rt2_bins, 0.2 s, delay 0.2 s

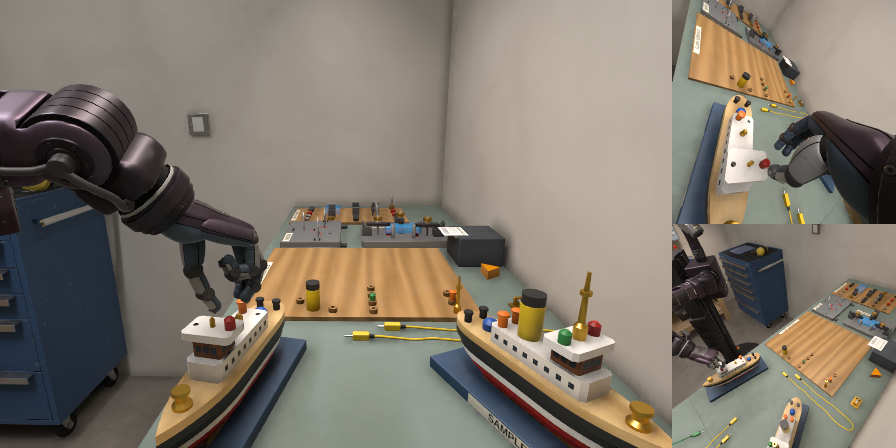R 141 -631 176, 6 -5 -100, 98 -17 7, 19, tips 13 24 105, 20 56 106, 5 55 105, -8 34 55, -18 33 49. Base. Camera -98 -955 357, 77 58 -26, 60 -80 -1

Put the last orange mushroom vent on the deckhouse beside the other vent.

0 158 129 122 130 129 128 194 128 128 128 128 128 128 128 128 128 128 128 128 128 128 128 128 128 128
